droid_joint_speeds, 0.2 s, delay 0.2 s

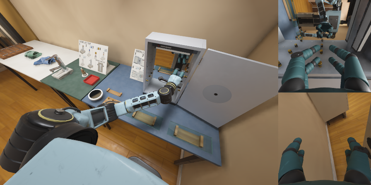R joints -9 5 -34 33 18 -87 -51, -76 -239 616, -89 -22 -40, -1 89 -46, 112, tips 19 -66 131, 19 66 131, -19 66 131, -19 -66 131. L joints 33 16 -49 94 139 46 70, 663 54 1108, 100 -9 0, 0 0 100, 21, tips 19 19 131, 19 -19 131, -19 -19 131, -19 19 131. Torso joints 783. Base. Camera 119 39 1479, 56 33 -76, 50 -87 0

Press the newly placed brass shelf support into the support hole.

[0.01, 0.00, 0.00, -0.03, 0.01, 0.02, -0.02, 0.00, 0.000, 0.000, 0.000, 0.000, 0.000, 0.000, 0.000, 0.000, 0.000, 0.000, 0.000, 0.000, 0.05, -0.18, -0.04, -0.15, -0.09, 0.03, 0.01, 0.81, 0.000, 0.000, 0.000, 0.000, 0.000, 0.000, 0.000, 0.000, 0.000, 0.000, 0.000, 0.000, 0.000, 0.000, 0.001, 0.01]
